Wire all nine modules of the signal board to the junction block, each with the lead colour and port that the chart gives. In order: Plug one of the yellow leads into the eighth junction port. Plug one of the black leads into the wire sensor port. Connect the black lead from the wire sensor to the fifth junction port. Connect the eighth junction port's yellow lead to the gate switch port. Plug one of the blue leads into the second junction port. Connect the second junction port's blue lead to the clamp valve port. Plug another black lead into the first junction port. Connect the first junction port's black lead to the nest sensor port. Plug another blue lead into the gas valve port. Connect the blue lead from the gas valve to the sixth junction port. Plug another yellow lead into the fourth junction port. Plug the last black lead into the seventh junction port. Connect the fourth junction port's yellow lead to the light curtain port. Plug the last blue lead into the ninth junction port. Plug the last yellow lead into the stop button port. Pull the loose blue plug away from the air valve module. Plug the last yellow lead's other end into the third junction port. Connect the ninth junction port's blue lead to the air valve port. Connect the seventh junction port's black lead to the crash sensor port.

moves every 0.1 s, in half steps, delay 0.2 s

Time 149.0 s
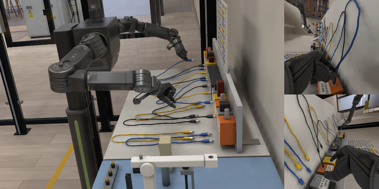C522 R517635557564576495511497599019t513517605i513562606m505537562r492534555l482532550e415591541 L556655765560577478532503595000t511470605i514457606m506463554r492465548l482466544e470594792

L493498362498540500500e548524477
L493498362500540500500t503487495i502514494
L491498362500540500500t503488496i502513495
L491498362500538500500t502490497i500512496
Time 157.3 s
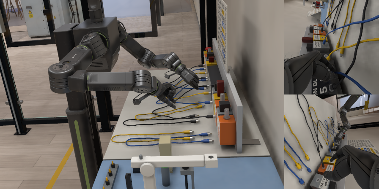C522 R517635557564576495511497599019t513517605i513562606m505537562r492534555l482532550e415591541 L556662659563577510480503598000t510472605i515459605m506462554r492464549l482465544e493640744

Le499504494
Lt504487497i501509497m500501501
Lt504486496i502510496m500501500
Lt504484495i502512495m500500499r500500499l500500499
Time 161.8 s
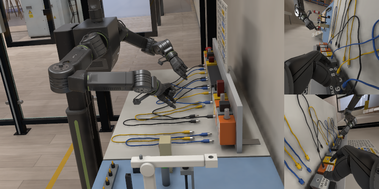C522 R517635557564576495511497599019t513517605i513562606m505537562r492534555l482532550e415591541 L541645660563577490512503599019t513483604i513438605m505464562r492466555l482467550e500625757

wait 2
L494498497498504500500
L484496484494514501500
L470490469490526501500
L456484453482536502500e501508490
L443472438472546503500e500512486
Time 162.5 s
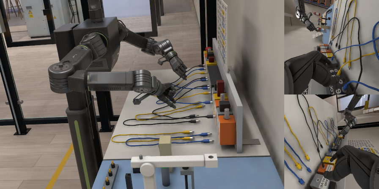C522 R517635557564576495511497599019t513517605i513562606m505537562r492534555l482532550e415591541 L540645658562577486516505599019t513483604i513438605m505464562r492466555l482467550e500625757

L431458427460552502500e498516482
L427436422448554500500e500516480
L431414419435550497500e500518478
L441392424425542494500e501518476
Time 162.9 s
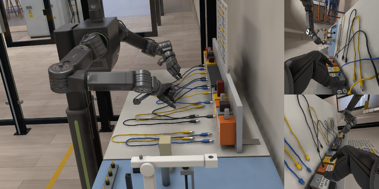C522 R517635557564576495511497599019t513517605i513562606m505537562r492534555l482532550e415591541 L531640647555573460540520590019t513483604i513438605m505464562r492466555l482467550e500627755

L460374434415526493500e499520472
L488364451409506496500e497522470
L523366469411484500500e496524468
L559382487420462507500e494526466
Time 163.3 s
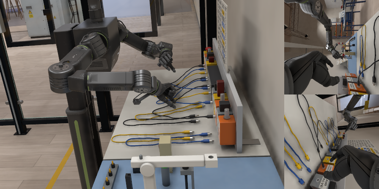C522 R517635557564576495511497599019t513517605i513562606m505537562r492534555l482532550e415591541 L521622633543547423558550564019t513483604i513438605m505464562r492466555l482467550e500629751

L591412502437444513500e494530462
L610454514458430523500e490532461
L619506519486422534500e489532459
L611560522513424543500e488530461
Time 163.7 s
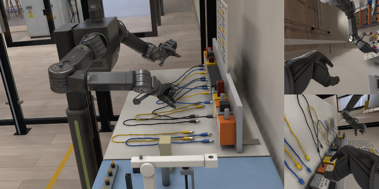C522 R517635557564576495511497599019t513517605i513562606m505537562r492534555l482532550e415591541 L531602630558514420545576546019t513483604i513438605m505464562r492466555l482467550e500632747

L589602520538436548500e490526463
L556632516558454550500e490524465
L521644512574472548500e492520467
L489636513583490539500e495514470
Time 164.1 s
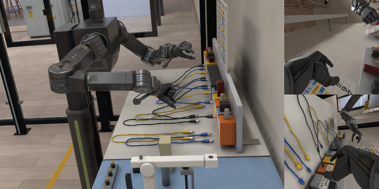C522 R517635557564576495511497599019t513517605i513562606m505537562r492534555l482532550e415591541 L550612634579534449506579562019t513483604i513438605m505464562r492466555l482467550e498637741

L468612516586508527500e499508474
L456588519580522517500e502504480
L452566519572530512500e504500481
L454550517561534507500e504500485
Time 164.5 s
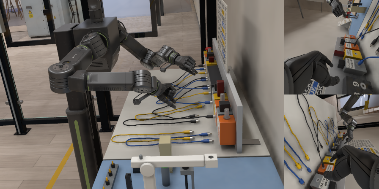C522 R517635557564576495511497599019t513517605i513562606m505537562r492534555l482532550e415591541 L549634637571566477488544589019t513483604i513438605m505464562r492466555l482467550e497640736

L457538515549532507500e504498485
L465526512537528504500e505500489
L473516509525520503500e505500491
L485508506514512502500e503500494
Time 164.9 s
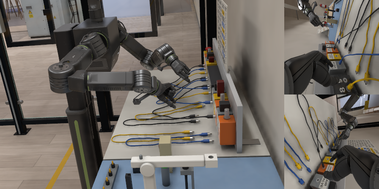C522 R517635557564576495511497599019t513517605i513562606m505537562r492534555l482532550e415591541 L542643640565575489504511599019t513483604i513438605m505464562r492466555l482467550e497640734

hold
hold
hold
Li500499500
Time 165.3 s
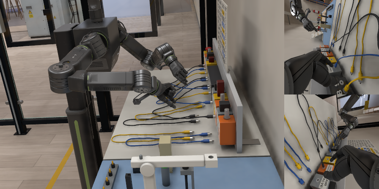C522 R517635557564576495511497599019t513517605i513562606m505537562r492534555l482532550e415591541 L539645640564577491511503599019t513483604i513438605m505464562r492466555l482467550e498640733

L502506502498492500500t500495500i500504500
L506514499498482500500
L510524499500468500500
L512530497500460500500t500501500
L514536496500454500500t500496499i500504499
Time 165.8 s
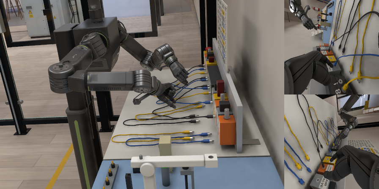C522 R517635557564576495511497599019t513517605i513562606m505537562r492534555l482532550e415591541 L540646640564577494506503600014t513479604i513441605m505464562r492466555l482467550e497641732

L513540494500452498500t500499500i500501500e479522458
L514548496500456498500t500498500i500501500e488512467
L514556496500464498500t501494499i501505499m500500499r500500499l500500499e489510475
L512560499500476498500t500501500i500500501m500499500r499500500l500500501
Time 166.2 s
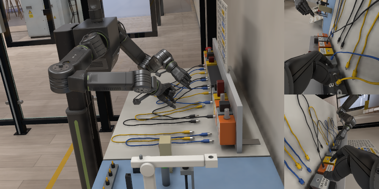C522 R517635557564576495512497599019t513517605i513562606m505537562r492534555l482532550e415591541 L543652640563577510481503598010t513477604i513443605m505464562r492466555l482467550e493645726

L508558501t500498500i500501500m500499500l501500500
L504544502t500495499i500505499m500500499r500500499l500500499
L500528502t499502501i499500500m500500501r500500501l501500500
hold
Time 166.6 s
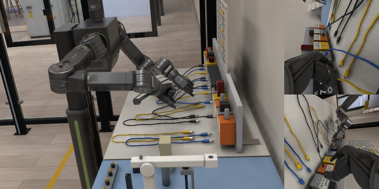C522 R517635557564576495511497599019t513517605i513562606m505537562r492534555l482532550e415591541 L545662640562576518468503595009t513475604i513444605m505463562r491466555l482467550e491647723

Lm500500501r500500501l500500501
Lt500502500
hold
hold
L500512502
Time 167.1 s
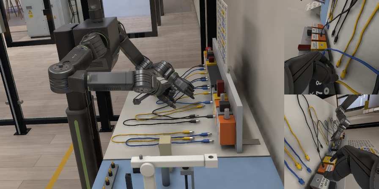C522 R517635557564576495511497599019t513517605i513562606m505537562r492534555l482532550e415591541 L545665640562576518468503595010t512477605i513444605m505463562r491466556l482467550e489648723

L502526502
L504540502500502502500
L502542502
L500532502
hold
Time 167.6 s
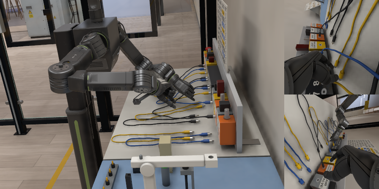C522 R517635557564576495511497599019t513517605i513562606m505537562r492534555l482532550e415591541 L546668640562577518468503595010t512477604i513444605m505463562r491466556l482467550e489648723

hold
hold
hold
L500510502t500495500i500505500
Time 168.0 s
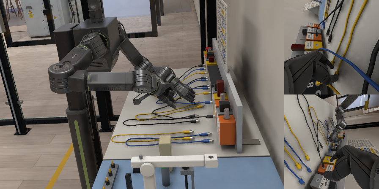C522 R517635557564576495511497599019t513517605i513562606m505537562r492534555l482532550e415591541 L546672640561577518469503595010t512477604i513444605m505463562r491466556l482467550e488649724

L500520502
L500520502t500495500i500505500
L498512502t500495500i501505500
Lt500496500i501505500
Lt501496500i501505500
